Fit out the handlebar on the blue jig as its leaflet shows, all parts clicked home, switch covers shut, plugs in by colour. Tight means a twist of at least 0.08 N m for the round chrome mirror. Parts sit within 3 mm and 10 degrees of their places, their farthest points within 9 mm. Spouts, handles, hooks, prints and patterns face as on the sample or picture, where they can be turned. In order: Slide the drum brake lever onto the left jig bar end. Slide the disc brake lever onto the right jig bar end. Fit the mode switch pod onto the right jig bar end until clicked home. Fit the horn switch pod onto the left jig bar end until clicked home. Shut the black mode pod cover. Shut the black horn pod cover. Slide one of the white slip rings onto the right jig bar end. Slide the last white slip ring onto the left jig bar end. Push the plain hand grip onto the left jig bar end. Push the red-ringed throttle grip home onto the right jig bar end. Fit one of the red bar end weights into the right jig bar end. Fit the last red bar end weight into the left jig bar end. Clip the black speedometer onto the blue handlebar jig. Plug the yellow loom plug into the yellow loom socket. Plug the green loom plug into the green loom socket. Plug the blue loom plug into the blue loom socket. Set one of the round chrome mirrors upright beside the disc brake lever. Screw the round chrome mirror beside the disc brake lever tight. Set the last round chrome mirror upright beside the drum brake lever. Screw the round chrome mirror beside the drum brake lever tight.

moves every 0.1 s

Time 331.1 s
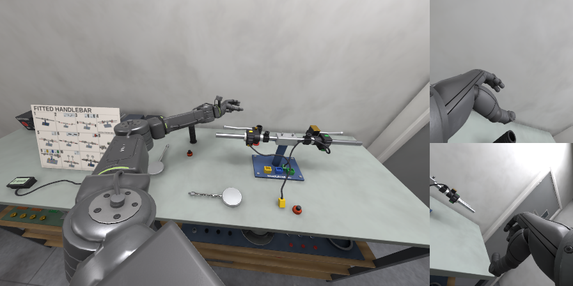C540 R628581257532577555538436567032t512509591i513569591m505536562r492534555l482532550e597546144 L534585419598517509510499400052t513493604i520428605m505428605r491466556l482467550e440572341 E543540

L502499498 B518474550
B522470559
B525466567
B527463573
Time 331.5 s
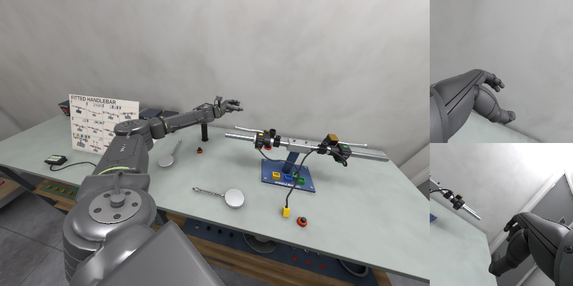C539 R628581257532577556538436567032t512509591i513569591m505536562r492534555l482532550e596546145 L534585419598517509510499400052t513493604i520428605m505428605r491466556l482467550e439572341 E543540

B528462577
B529461579
B529461578
B528462575
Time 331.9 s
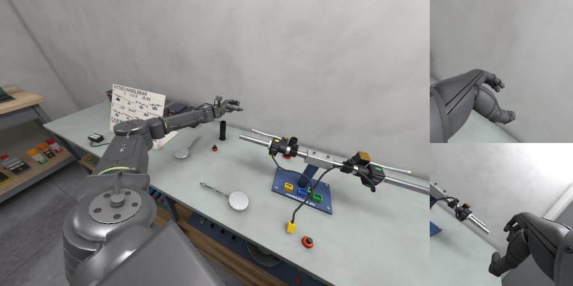C539 R628581257531577556538436567032t512509591i513569591m505536562r492534555l482532550e596546145 L533584419598517509510500400052t513493604i520428605m505428605r491466556l482467550e438572341 E543540

B526465570
B523468564
B520472556
B516477546
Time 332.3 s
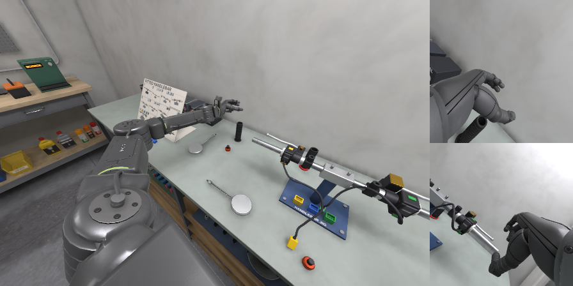C539 R628582257531577556538436567032t512509591i513569591m505536562r492534555l482532550e595545145 L533584419598517509510500400052t513493604i520428605m505428605r491466556l482467550e437572341 E543540

B512482535
B508488523
B504494511
hold
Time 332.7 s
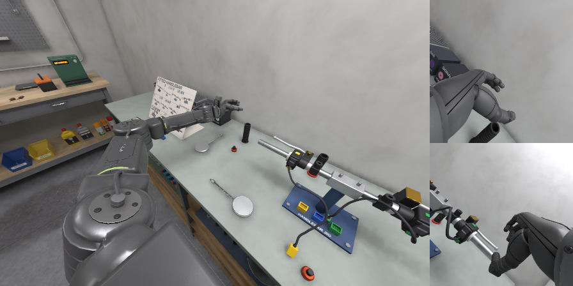C539 R628582257531577556538436567032t512509591i513569591m505536562r492534555l482532550e595545145 L533584419598517509510500400052t513493604i520428605m505428605r491466556l482467550e437572341 E543540

hold
hold
hold
hold
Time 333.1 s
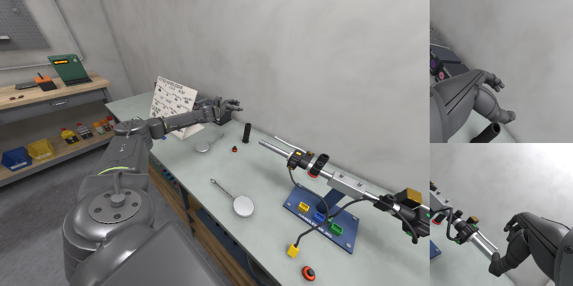C539 R628581257532577556538436567032t512509591i513569591m505536562r492534555l482532550e596545144 L533584419598517509510499400052t513493604i520428605m505428605r491466556l482467550e438572340 E543540

L503515498
L504532498500501500500
L505549498
L505556499501501500500
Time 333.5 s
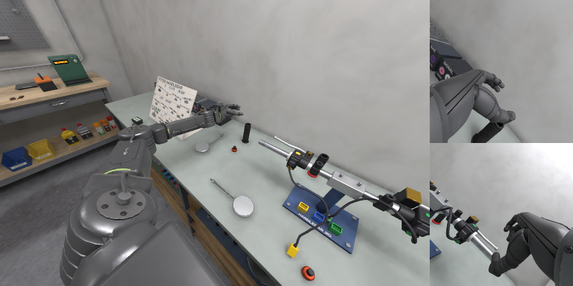C539 R628581257531577556538436567032t512509591i513569591m505536562r492534555l482532550e596545145 L535593418598517508509500400052t513493604i520428605m505428605r491466556l482467550e440578340 E543540

L505553498
L504544498
L502527498500500500500
hold
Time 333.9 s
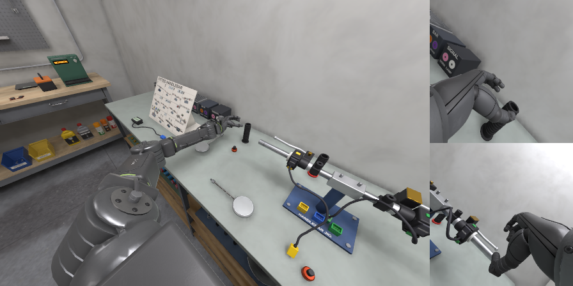C540 R628581257531577556538436567032t512509591i513569591m505536562r492534555l482532550e596545144 L536609418598517508508500400052t513493604i520428605m505428605r491466556l482467550e445591337 E543540

hold
hold
hold
L508504500
L517508501
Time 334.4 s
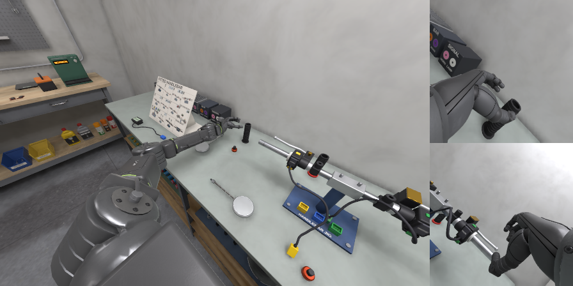C539 R628581257531577556538436567032t512509591i513569591m505536562r492534555l482532550e596545145 L537610418598517508508500400052t513493604i520428605m505428605r491466556l482467550e446592337 E543540

L523511501
L523510501
L521508501
L518506501
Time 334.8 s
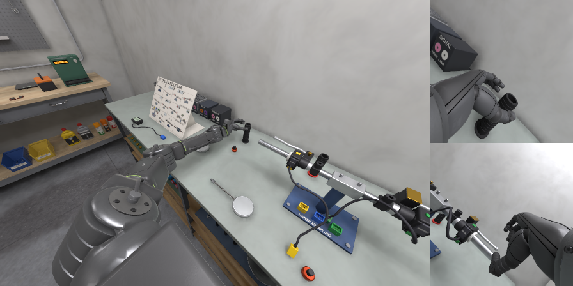C539 R628581257531577556538436567032t512509591i513569591m505536562r492534555l482532550e596545144 L544613419598517508508500400052t513493604i520428605m505428605r491466556l482467550e454594337 E543540

L513504500
hold
hold
Lt500497500i500503500m500503500
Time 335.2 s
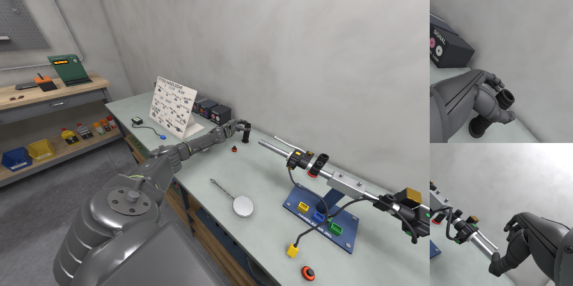C539 R628581257531577556538436567032t512509591i513569591m505536562r492534555l482532550e596545144 L548615419598517508508500400052t513493604i520428605m505428605r491466556l482467550e458595337 E543540

Lt500495500i500505500m500505500
Li500505500
Lt500495500i500505500m500505500
Lt500496500i500505500m500505500
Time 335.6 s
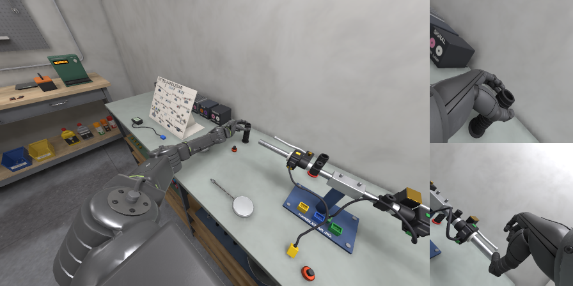C539 R628581257531577556538436567032t512509591i513569591m505536562r492534555l482532550e596545144 L548615419598517508508500400042t513488605i520434605m505433605r491466556l482467550e458595337 E543540

Lt500496500i500505500m500505500
Lt500496500i500505500m500505500
Lt500496500i500505500m500505500
Lt500496500i500505500m500505500
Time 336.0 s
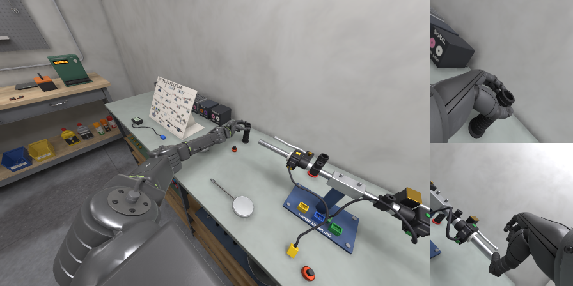C539 R628581257531577556538436567032t512509591i513569591m505536562r492534555l482532550e596545144 L548615419598517508508500400031t513483605i520440605m505439605r491466556l482467550e458595337 E543540

L499499499t500499500i500505500m500505500
Lt500494499i500502499m500503499
Lt501480495i499507498m500507497r500500498l500500498
Lt503469489i498512496m500512494
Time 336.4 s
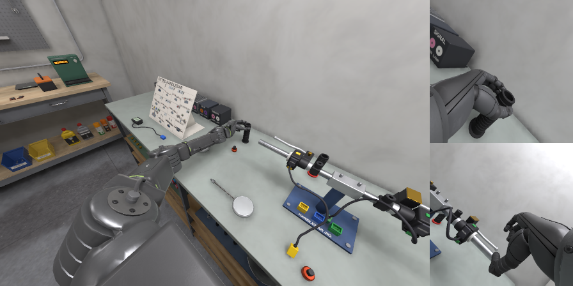C539 R628581257531577556538436567032t512509591i513569591m505536562r492534555l482532550e596545144 L548615419598517508508500400028t513482604i520442605m505441605r491466555l482467550e458595337 E543540

Lt503468488i498515496m500514494r500500497l501500498
Lt503469488i498516495m500516494l501499498
Lm499516494r500500498
Lr500500498l500500498
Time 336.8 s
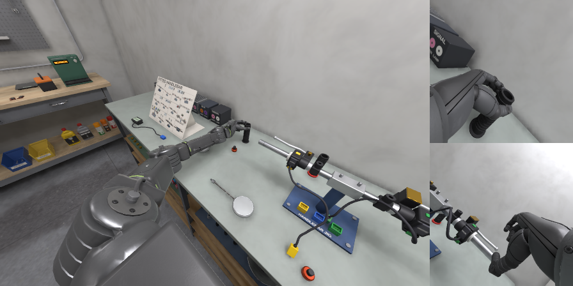C539 R628581257531577556538436567032t512509591i513569591m505536562r492534555l482532550e596545144 L548615419598517508508500400026t513480604i519442605m506441605r491466552l482466547e458595337 E543540

Lr500500498l500500498
hold
Lr500500498l500500498
hold
L499495499
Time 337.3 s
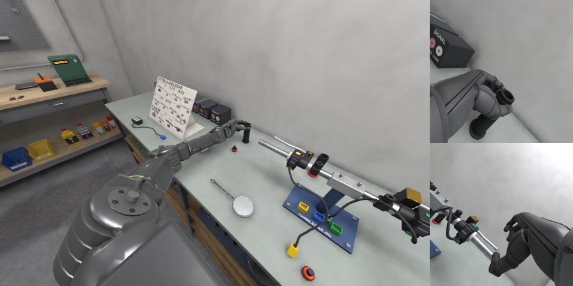C539 R628581257531577556538436567032t512509591i513569591m505536562r492534555l482532550e596545145 L548615419598517508508500400026t513480604i519442605m505442605r492466549l482466544e458595337 E543540

L499486499r500499498l500499499
L499478499
L499474499
L499477499
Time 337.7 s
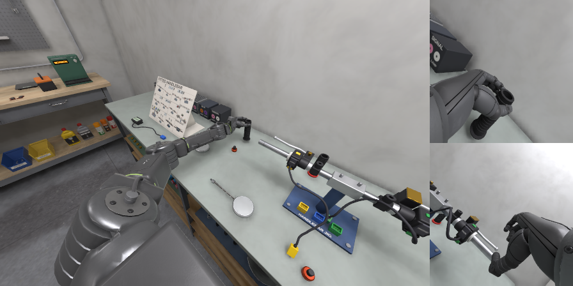C540 R628581257531577556538436567032t512509591i513569591m505536562r492534555l482532550e596545144 L548608419598517508508500400026t513480604i519442605m504442605r492465548l482465543e456592338 E543540

hold
hold
hold
hold
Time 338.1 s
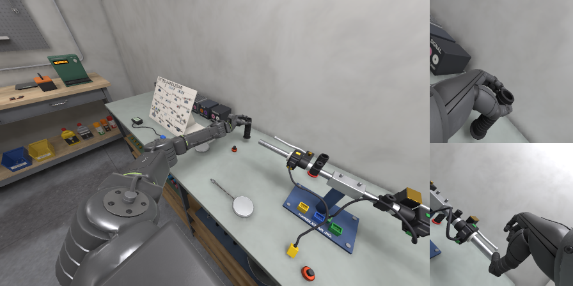C540 R628581257531577556538436567032t512509591i513569591m505536562r492534555l482532550e596545144 L548606419598518508508500400026t513480604i519442605m504442605r492465547l482465543e455590339 E543540

L496498495496500496500
L494497491492500492500
L491497487488501488500
L490497484486501485500t501469488r500499499
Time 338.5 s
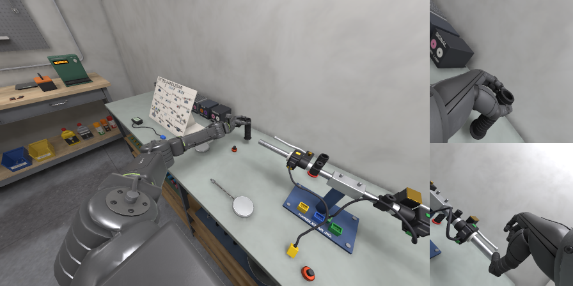C539 R628581257531577556538436567032t512509591i513569591m505536562r492534555l482532550e596545144 L546605416599509506507490401026t513480604i519442605m504442605r492465547l482465543e452590339 E543540

L489498483484501484500
L488498482483500484500
L488498482483500484500
L489498482484500484500
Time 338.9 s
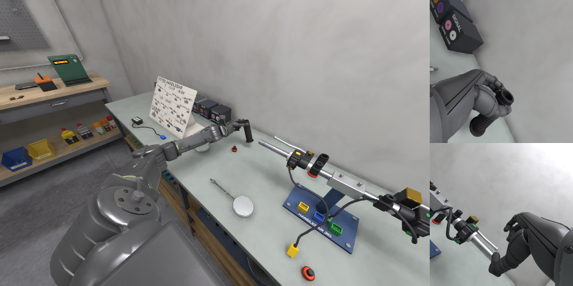C539 R628581257531577556538436567032t512509591i513569591m505536562r492534555l482532550e596545144 L542604411599492506504469405026t511480604i519442605m504441605r492464547l482465543e446593336 E543540

L489497482484500483500
L490497482484501483500
L490497482484501483500
L490497482484501483500
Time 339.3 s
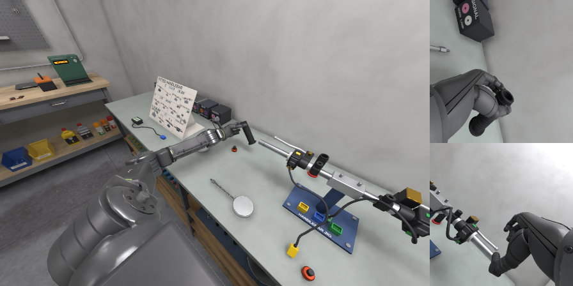C539 R628581257531577556538436567032t512509591i513569591m505536562r492534555l482532550e596545144 L539603405596475509496452412026t511480604i519442605m504441605r492464547l482465543e441597332 E543540

L489498481484500484500t505470488i499516495r500499500e489518483
L489497481484500484500e491519482
L490498481484500484500
L491497481484501483500
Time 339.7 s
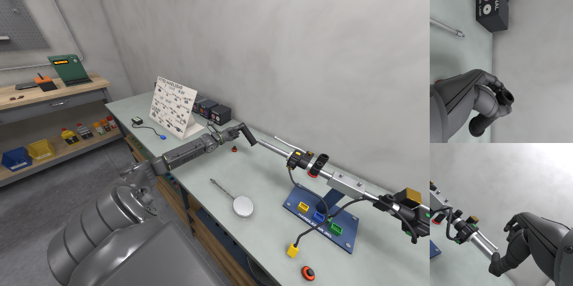C539 R628582257531577556538436567032t512509591i513569591m505536562r492534555l482532550e596546145 L535602399590460516486437423026t512480604i520442605m505441605r492464547l482465543e437603326 E543540

L491497481484501483500
L490497481484500483500
L490497481484500483500e497522477
L490497481483500483500e500524475
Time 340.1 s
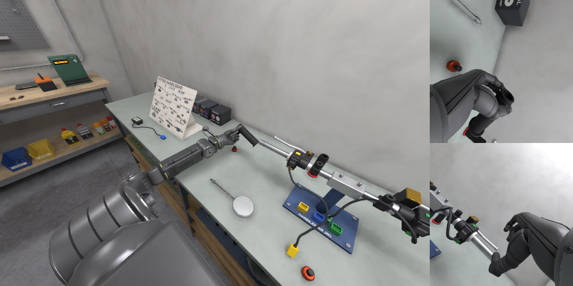C539 R628582257531577556538436567032t512509591i513569591m505536562r492534555l482532550e596546145 L532601394582448524473428437026t512480604i520442605m505441605r492464547l482465543e434609319 E543540

L490496482484500483500e502524474
L490496482484500484500e502522475
L492497485487500486500e504520477
L493497488490500489500e506517480
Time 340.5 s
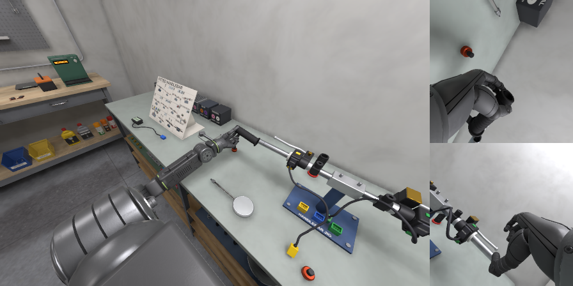C539 R628581257531577556538436567032t512509591i513569591m505536562r492534555l482532550e596545145 L528600389572440535460423450026t512480604i520442605m505441605r492464547l482465543e435617311 E543540

L496498492494500493500e506512486
Le504506493
L499499498
hold
hold
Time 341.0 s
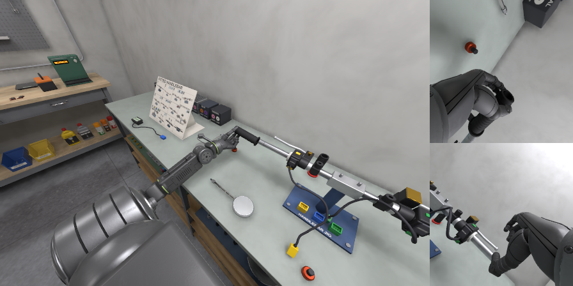C539 R628581257531577556538436567032t512509591i513569591m505536562r492534555l482532550e596546145 L528599388569438537457423453026t512480604i520442605m505441605r492464547l482465543e436620307 E543540

hold
L499499499499500499500
L500500499497501497500
L500500498495501495500
L502500497496501495500t505469488
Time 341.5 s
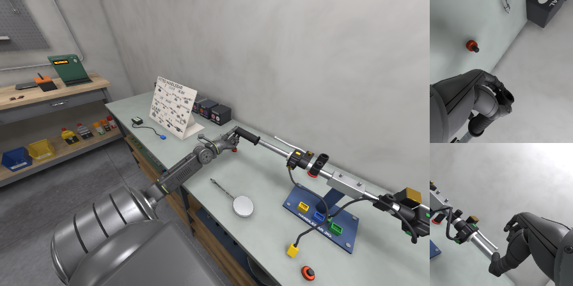C539 R628581257531577556538436567032t512509591i513569591m505536562r492534555l482532550e596546145 L528600387568437539454423456026t512480604i520442605m505441605r492464547l482465543e436620307 E543540

L503500495497500497500
L504500494
L504499494
L505499494
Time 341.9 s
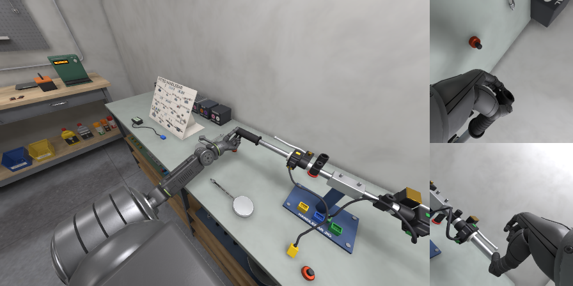C539 R628581257531577556538436567032t512509591i513569591m505536562r492534555l482532550e596546145 L529600386567437540453423457026t513480604i520442605m505441605r492464547l482465543e438622305 E543540

L505499494
L505499494
L506499493
L500498498
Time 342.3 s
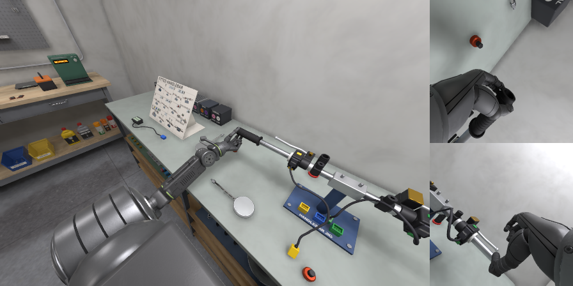C540 R628581257532577555538436567032t512509591i513569591m505536562r492534555l482532550e597545144 L530600385566437540453423457026t516481604i520442605m505442605r492464547l482465543e442624303 E543540

L500498499
hold
L501499498
hold
Lt501469488
L501499498
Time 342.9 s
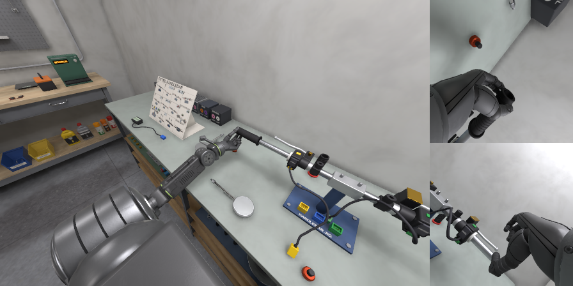C540 R628581257532577555538436567032t512509591i513569591m505536562r492534555l482532550e596545144 L530600385566437540453423457026t515481604i520442605m505442605r492464547l482465543e440623304 E543540

L498499500
L495499503
L495500504
hold
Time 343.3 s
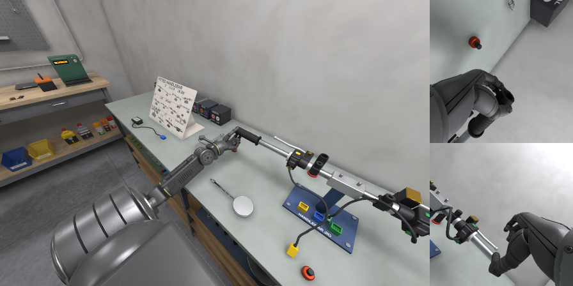C539 R628581257531577556538436567032t512509591i513569591m505536562r492534555l482532550e596546145 L528600387567437540453423457026t513480604i520442605m505441605r492464547l482465543e438622306 E543540

hold
hold
hold
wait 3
L498499499
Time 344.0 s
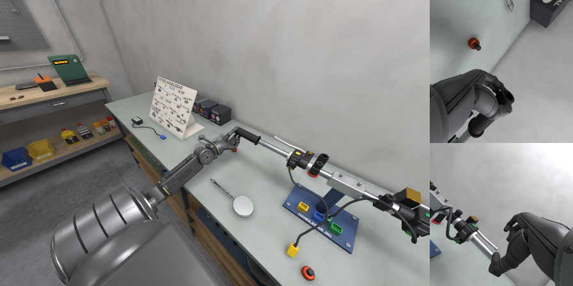C539 R628581257531577556538436567032t512509591i513569591m505536562r492534555l482532550e596546145 L528600387567437540453423457026t513480604i520442605m505441605r492464547l482465543e438621306 E543540

hold
hold
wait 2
L501499498
L503499496500499500500
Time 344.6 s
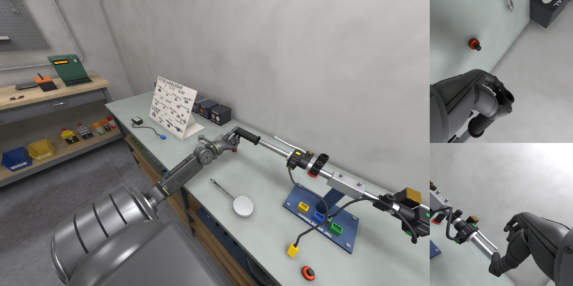C539 R628581257531577556538436567032t512509591i513569591m505536562r492534555l482532550e596546145 L528600387567437540453423457026t513480604i520442605m505441605r492464547l482465543e437621306 E543540

L504499495500498500500
L505499494
L505499494
L504499494
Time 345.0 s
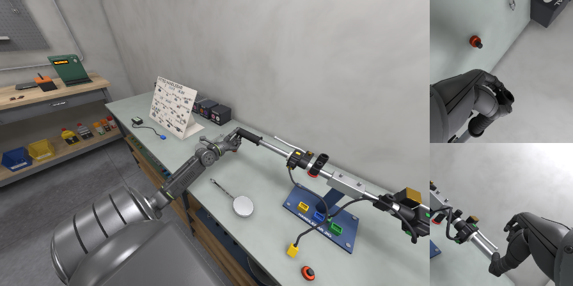C539 R628581257531577556538436567032t512509591i513569591m505536562r492534555l482532550e596546145 L530600385566437541454423456026t512480604i520442605m505441605r492464547l482465543e442625302 E543540

L504500494
L504499495
L503499496
hold
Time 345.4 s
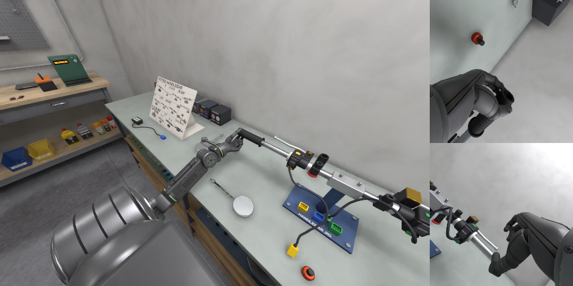C539 R628581257531577556538436567032t512509591i513569591m505536562r492534555l482532550e596545145 L531600384566437541454423456026t512480604i520442605m505441605r492464547l482465543e444626301 E543540

hold
hold
L509500489
L519500479
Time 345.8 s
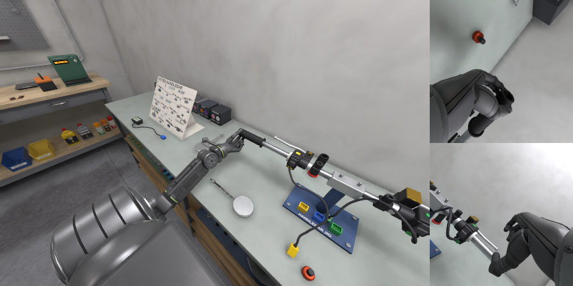C539 R628581257532577556538436567032t512509591i513569591m505536562r492534555l482532550e596545145 L533600382566437541454423457026t512480604i520442605m505441605r492464547l482465543e445627300 E543540

L528500471
L531499468501500500500
L532499467
L530499468
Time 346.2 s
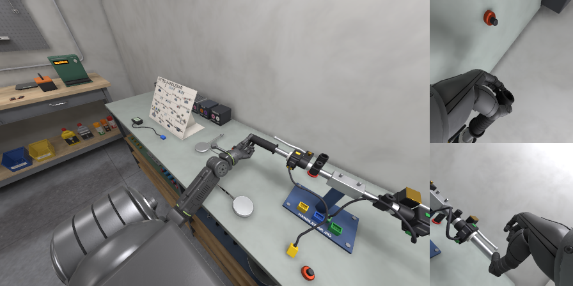C539 R628582257531577556538436567032t512509591i513569591m505536562r492534555l482532550e596545145 L543600372566437541454423456026t513480604i520442605m505441605r492464547l482465543e457633290 E543540

L525499472
L519499479
L511499487
hold
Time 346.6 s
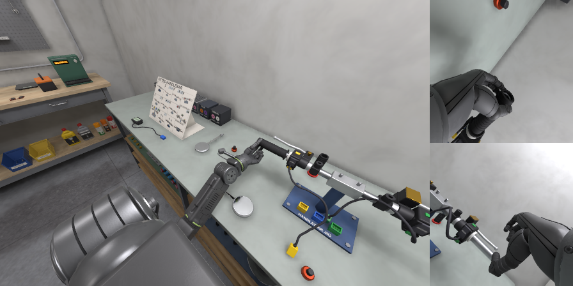C539 R628582257531577556538436567032t512509591i513569591m505536562r492534555l482532550e595545145 L549600365566437541454423456026t513480604i520442605m505441605r492464547l482465543e465635283 E543540

hold
L499500499
hold
hold
L499500498t506460480i497522492m500521491
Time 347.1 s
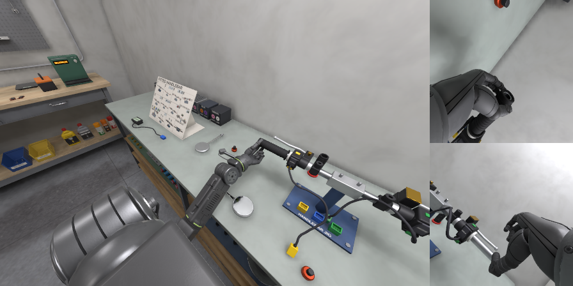C539 R628581257531577556538436567032t512509591i513569591m505536562r492534555l482532550e596545145 L550600365566437540454423456026t513480604i520442605m505441605r492464547l482465543e466635282 E543540

L500500497t506458478i497523491m500522490
L502500496
L503499495
L503499494
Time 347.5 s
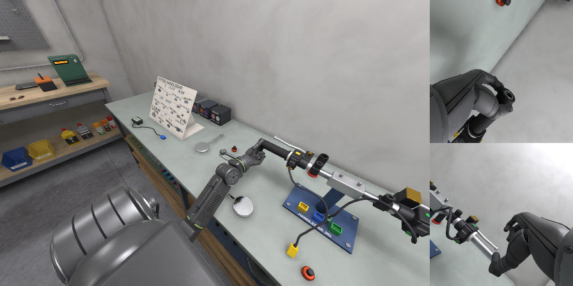C539 R628581257531577556538436567032t512509591i513569591m505536562r492534555l482532550e596545145 L551600364566437541454423456026t514480604i519442605m509442605r492464547l482465543e467635281 E543540

L503499494
L504499493
L506499492
L507499491
